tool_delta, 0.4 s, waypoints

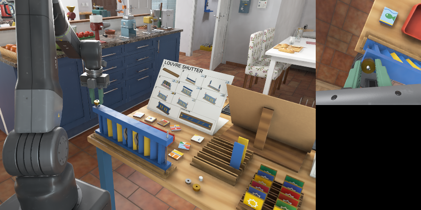R -255 450 918, 0 100 0, 99 0 -15, 25. Base. Camera 1429, 1 45 89, 100 -3 0

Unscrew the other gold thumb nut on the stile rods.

R500500501500501504515 B500500500
